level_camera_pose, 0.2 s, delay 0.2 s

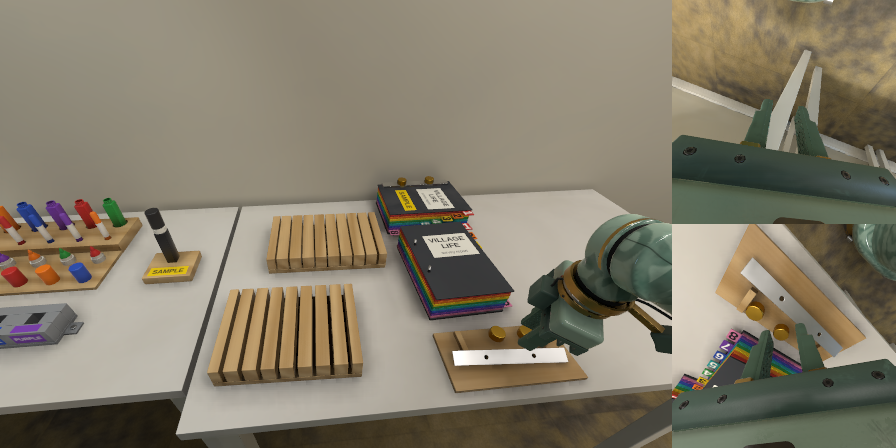R 306 416 265, -7 98 20, -51 13 -85, 28. L -190 675 84, 18 96 24, -97 21 -13, 28. Base. Head -12 37. Camera 1337, 0 60 80, 100 0 0
R577604316493598520449513415028 L453669271518596524403521487028 B500500500 E500500

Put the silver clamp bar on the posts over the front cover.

R573604315496599510476509403028
